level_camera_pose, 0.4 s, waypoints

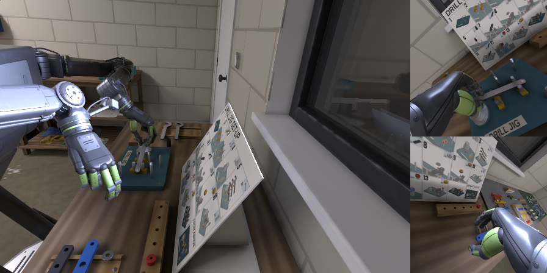R -221 354 434, 0 100 0, 75 0 -66, 47, tips 15 16 124, 24 78 125, 6 78 126, -10 40 66, -22 39 59. L -206 393 750, 4 100 -4, -100 4 -2, 8, tips 14 -35 124, 23 -56 124, 5 -61 127, -10 -43 56, -22 -42 51. Base. Camera 478, 2 43 90, 100 -6 0
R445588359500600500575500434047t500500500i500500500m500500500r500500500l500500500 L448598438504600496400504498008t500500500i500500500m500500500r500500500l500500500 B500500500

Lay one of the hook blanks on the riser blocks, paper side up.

Rt500499500l501500499 L448599437514599494401514499000t503482494i500502499m500516492l501501501
